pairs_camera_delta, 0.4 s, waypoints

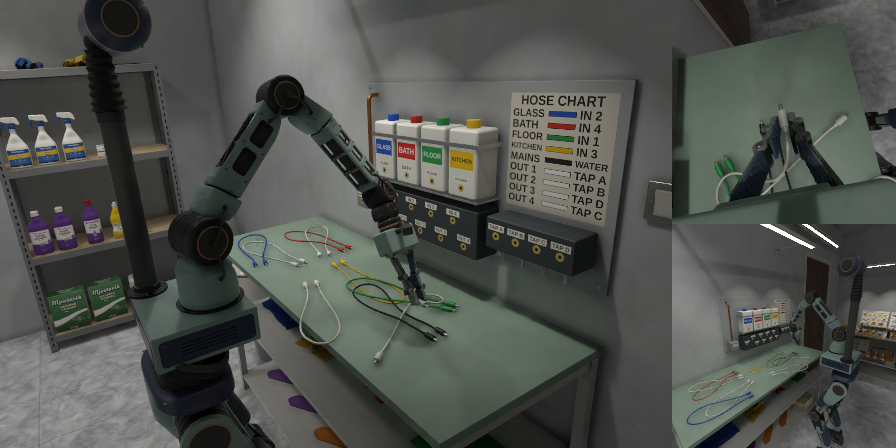R 207 183 1184, 34 93 -9, -80 24 -55, 14. Base. Camera 700, -6 -95 -32

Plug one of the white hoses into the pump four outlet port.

position x=+29 y=-44 z=+28 rotation rx=-1.4 ry=-23.7 rz=-8.3 grip=-7 | base forward=+0 left=+0 turn_left=+0.0
